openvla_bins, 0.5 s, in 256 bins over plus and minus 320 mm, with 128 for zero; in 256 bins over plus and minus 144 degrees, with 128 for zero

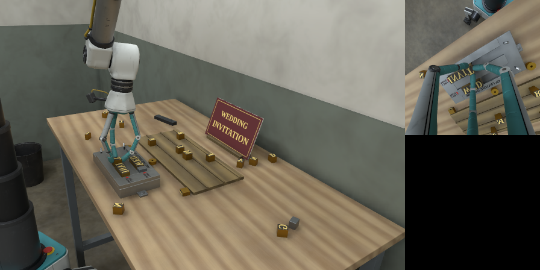R -255 66 994, -15 94 32, 46 -22 86, 16, tips 0 -18 200, 6 3 197, -15 10 200. Base. Camera 529, 3 -92 -40

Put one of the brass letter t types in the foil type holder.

128 131 129 130 130 124 1 128 128 128 128 128 128 128 128 128 128 128 128
